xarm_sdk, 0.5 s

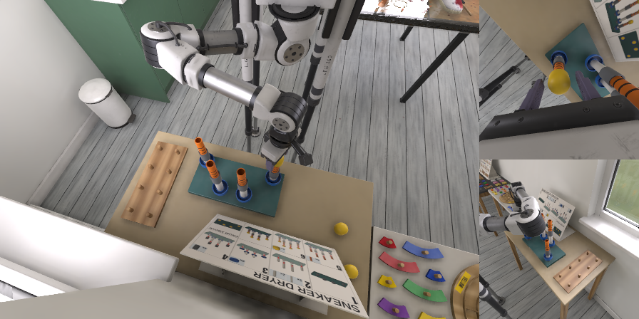R 555 20 213, 0 0 -100, 86 -50 0, 62. Base. Camera 853 -4 815, -41 -13 -90, -19 98 -6
arm.set_servo_cartesian([554.7, 19.5, 212.7, 179.8, -0.1, 59.8])
arm.set_gripper_position(480)
base.move(0.0, 0.0, 0.0)

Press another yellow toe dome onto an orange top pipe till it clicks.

arm.set_servo_cartesian([562.5, 34.5, 248.2, 179.8, -0.1, 59.3])
base.move(0.1, 0.0, 0.0)
